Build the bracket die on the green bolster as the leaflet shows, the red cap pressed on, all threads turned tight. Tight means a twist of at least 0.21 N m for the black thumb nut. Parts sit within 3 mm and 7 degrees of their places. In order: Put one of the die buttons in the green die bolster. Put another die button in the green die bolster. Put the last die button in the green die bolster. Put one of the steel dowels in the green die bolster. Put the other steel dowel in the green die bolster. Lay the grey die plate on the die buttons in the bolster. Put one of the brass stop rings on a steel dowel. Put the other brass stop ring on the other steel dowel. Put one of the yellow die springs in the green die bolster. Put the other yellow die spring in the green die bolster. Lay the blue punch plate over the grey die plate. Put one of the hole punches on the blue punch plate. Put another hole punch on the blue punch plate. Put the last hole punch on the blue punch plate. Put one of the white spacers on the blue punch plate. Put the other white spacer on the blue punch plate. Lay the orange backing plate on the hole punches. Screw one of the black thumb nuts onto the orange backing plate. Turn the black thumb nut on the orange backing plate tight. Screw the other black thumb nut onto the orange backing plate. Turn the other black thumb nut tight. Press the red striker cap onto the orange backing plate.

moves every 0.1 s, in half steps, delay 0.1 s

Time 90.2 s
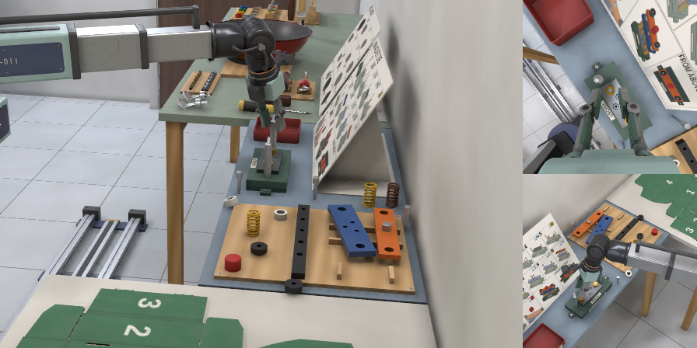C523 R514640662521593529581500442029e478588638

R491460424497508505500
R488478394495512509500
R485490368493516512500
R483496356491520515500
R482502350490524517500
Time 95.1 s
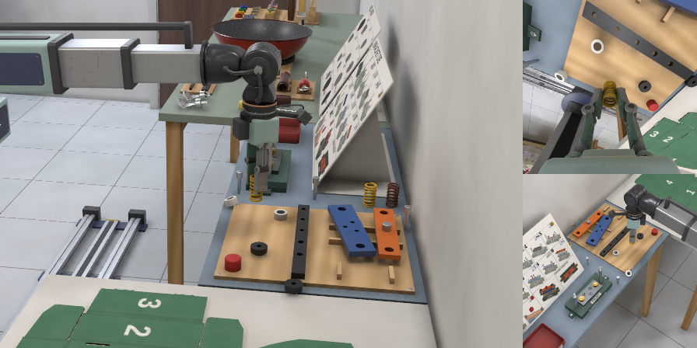C523 R505641579500600500542500409023e480587580

R515430629
R518442635
R517452640
R518460643
R517468644
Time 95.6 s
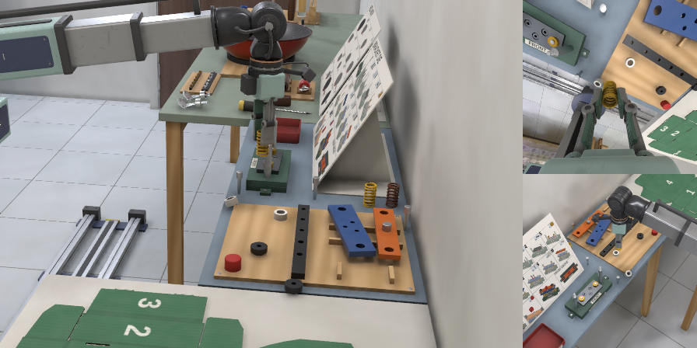C523 R508628605500600500542500409023e483575602

R516474646
R517480647
R517484647
R517488647
R517492647
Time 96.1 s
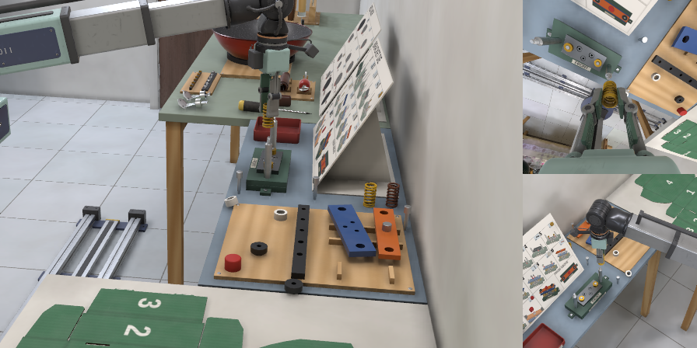C523 R511623634500600500542500409023e486570626

R518498650
R517504647
R517512637
R513520621
R510528586
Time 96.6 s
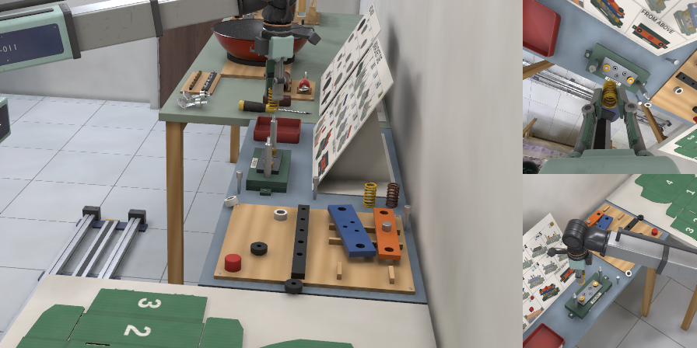C523 R514623662500600500542500409023e491570651

R506532551
R504526521
R500514507
hold
hold
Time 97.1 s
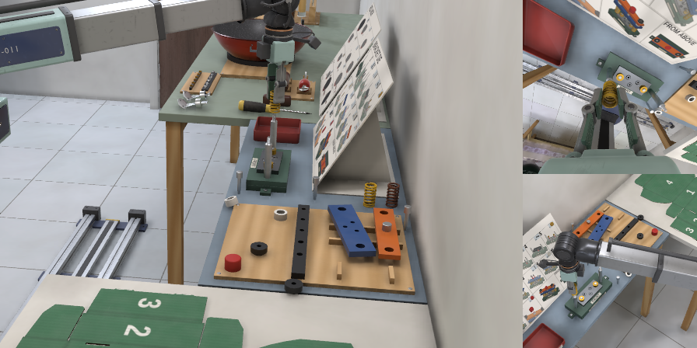C523 R515628671500600500542500409023e492574661

hold
R500510500
R500518500
R500530500
R500540500
R500548500
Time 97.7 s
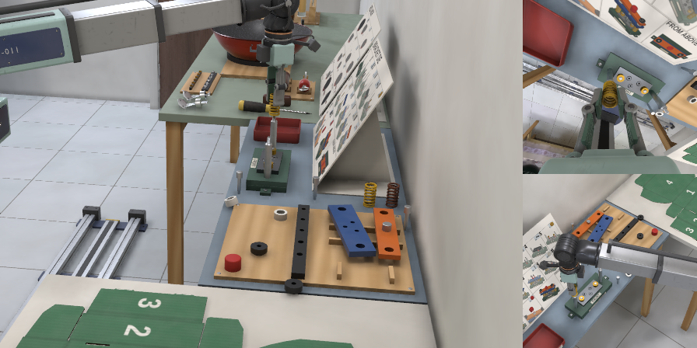C523 R515630671500600500542500409023e492576661

R500554500
R500564500
R500572500
R500576500
R500576500
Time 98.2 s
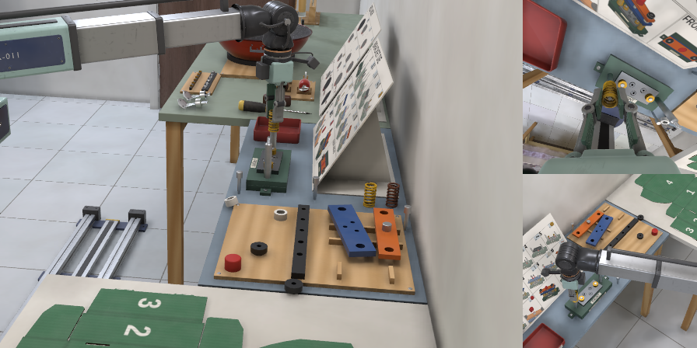C523 R515642671500600500542500409023e492586661

R500564500
R500548500
R500528500
hold
hold
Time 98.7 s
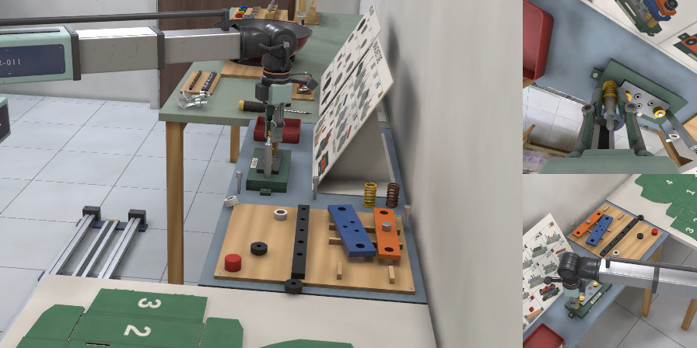C523 R515653671500600500542500409023e492596661

hold
R500502500500500500510
R500502500500500500509
hold
hold
hold
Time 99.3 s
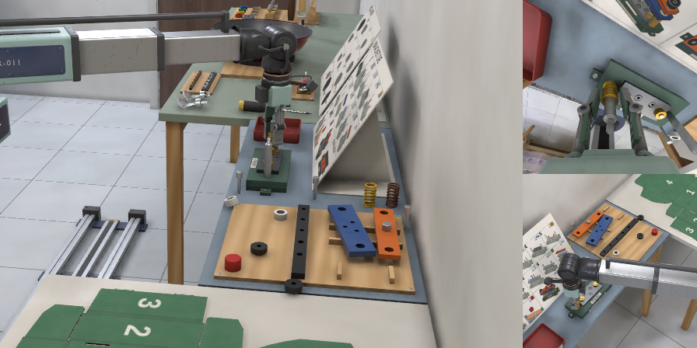C523 R515654671500600500542500409033e492597661

hold
R500486500
R500470500
R500438500
R500408500
R500382500
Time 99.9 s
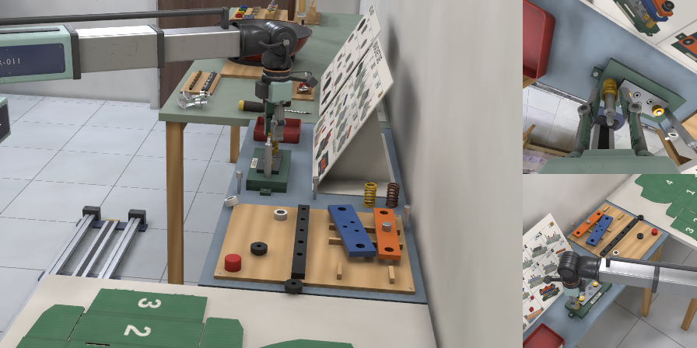C523 R515650671500600500542500409033e492594661

R498372496
R494386480500498500500
R490406456501494498506
R486432421504486498500
R484450389505480496500
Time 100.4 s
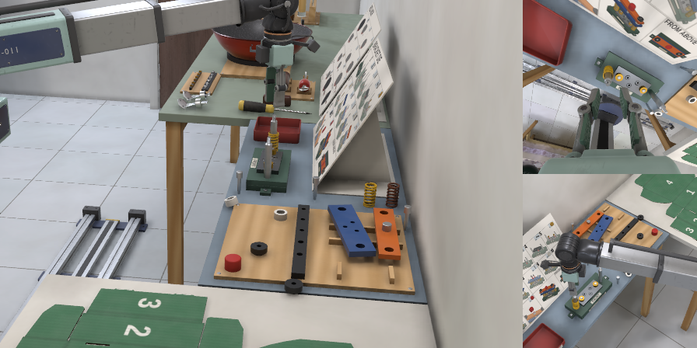C523 R514628668500600500543500410033e491574659

R490464367506474494500
R500474359506472494500
R517484358507468493500
R533490358507468493500
R552498365508466491500
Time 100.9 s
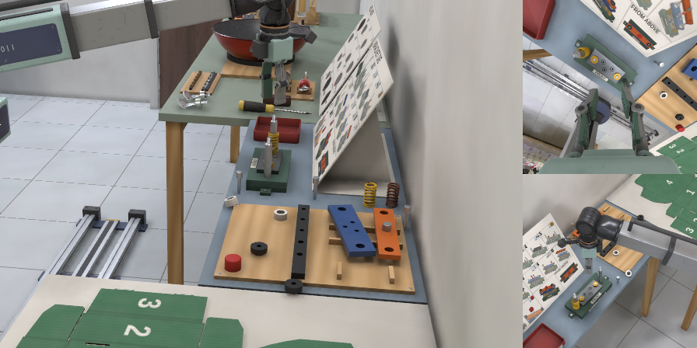C523 R513621644503600505557502418039e488568636

R572506373506466490500
R592514390506468490500
R608522405505470491500
R620528424505472491500
R628536438502476492500
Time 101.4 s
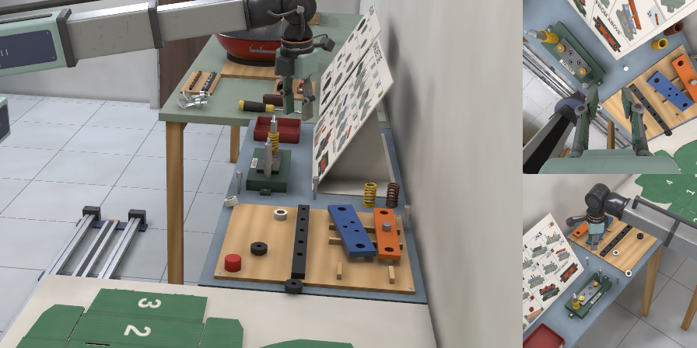C523 R528622620508599511574502433039e499569612

R632546457502482492500
R634554470
R629566485
R619580494
R592594500
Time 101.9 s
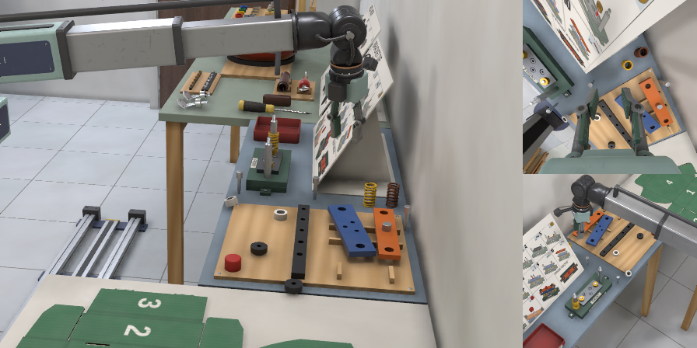C523 R553631612510598514581500442039e523577603

R563602501
R532590501
R513568501
R504540500
hold
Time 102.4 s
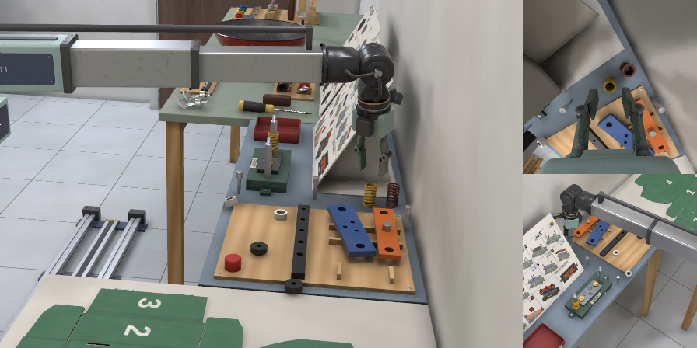C523 R566648612510598514581500442039e535592603

hold
hold
hold
R499508502
R499518502
R499534502
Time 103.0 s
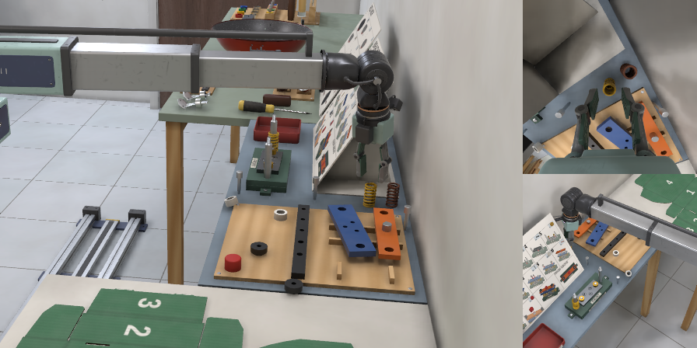C523 R566651612510598514581500442039e535595603

R500546500
R500546500
R500538500
R500524500
hold
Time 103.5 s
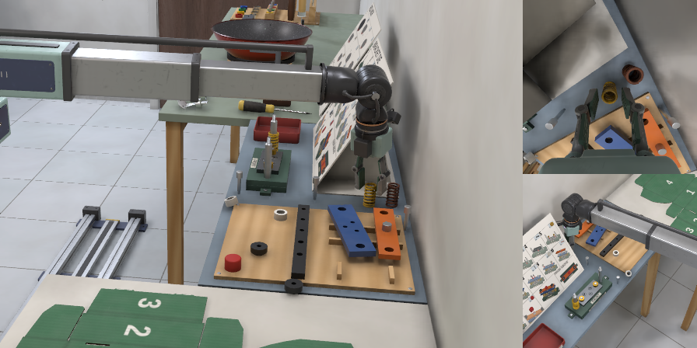C523 R566659612510598514581500442039e535601603

hold
hold
R500502500500500500475
hold
hold
hold
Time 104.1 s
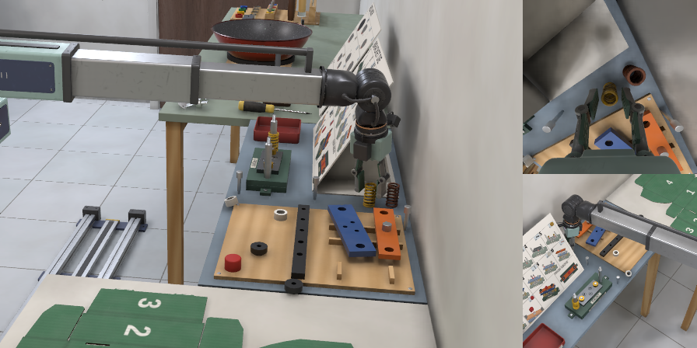C523 R566660612510598514581500442034e535603603

hold
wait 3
R498486499
R495468497
R476440493
R453420485
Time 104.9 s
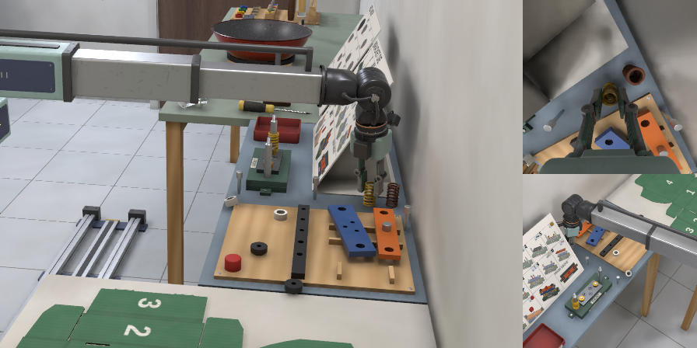C523 R566658612510598514581500442025e535602603

R424408482
R398406482
R381412490
R371418503
R368424520
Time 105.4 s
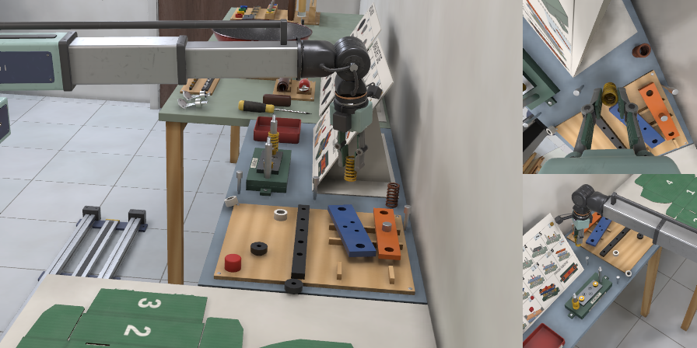C523 R551642609511598514581500442025e520587600

R369430534
R373434553
R379442566
R388448583
R400460589
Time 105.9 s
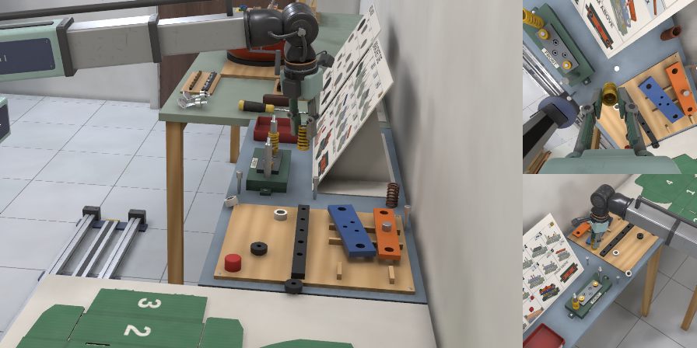C523 R526628616511598514581499442025e495575606

R424478582
R447500566
R472522542
R487532520
R496528507
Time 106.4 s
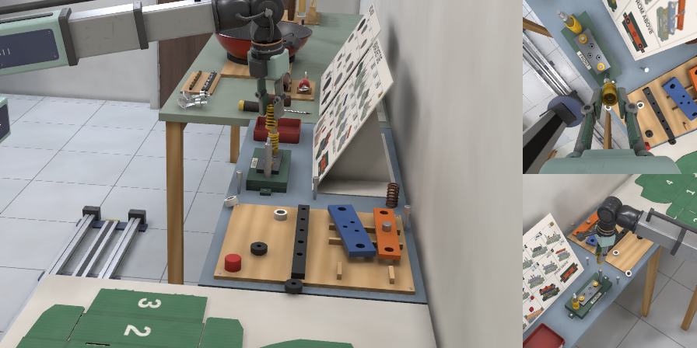C523 R511624630510598514581500442025e481572619

R499518502
hold
hold
hold
R500508500
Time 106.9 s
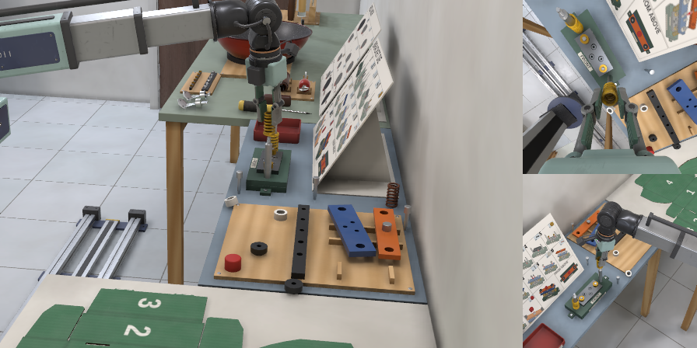C523 R511628631510598514581500442025e480575619

R500518500
R500530500
R500538500
R500548500
R500556500
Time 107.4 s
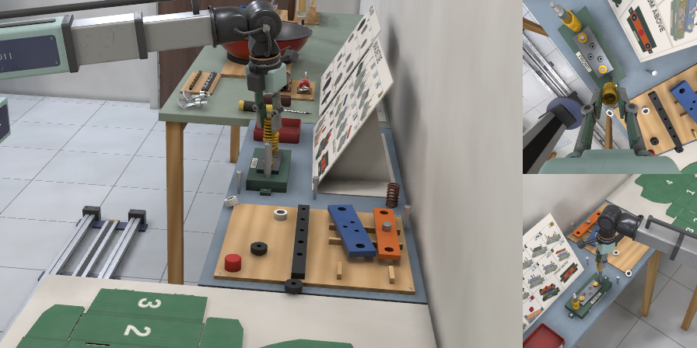C523 R511633631510598514581500442025e480578619

R500564500
R500572500
R500576500
R500574500
R500562500
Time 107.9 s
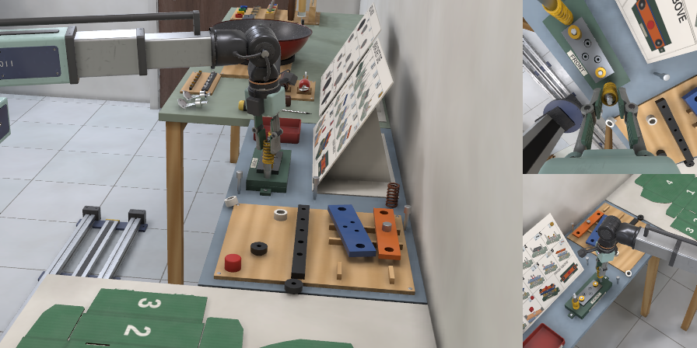C523 R511646631510598514581500442025e480589619

R500548500
R500528500
hold
hold
hold
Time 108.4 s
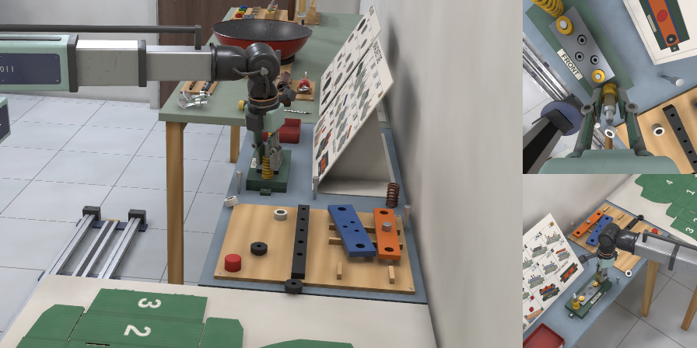C523 R511653631510598514581500442025e480597619

R500502500500498500510
R500502500500498500508
hold
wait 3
R500486500
R498474499
